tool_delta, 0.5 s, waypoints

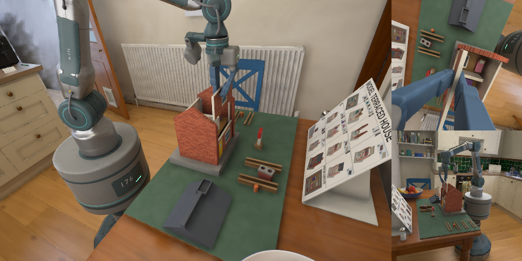R 48 295 614, -1 100 -1, -90 0 44, 7. Base. Camera 1341, -5 57 82, 100 9 0

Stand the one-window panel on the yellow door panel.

R500500552500500500493
